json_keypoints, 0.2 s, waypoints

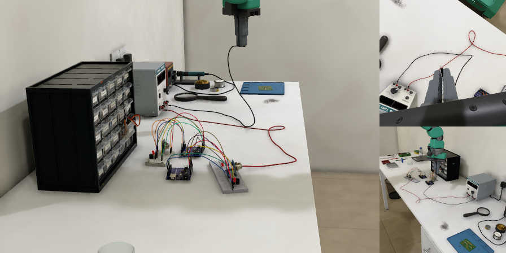R 701 -97 234, -2 -3 -100, -69 73 -1, 5. Camera 591 1379 437, 17 -94 -29, -99 -17 -3
{"arm": {"points": [703.7, -93.5, 353.7, 709.4, -106.1, 233.8, 692.4, -88.1, 233.7]}}

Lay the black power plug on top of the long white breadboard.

{"arm": {"points": [695.3, -65.9, 373.3, 698.5, -79.2, 253.3, 688.0, -55.6, 253.2]}}
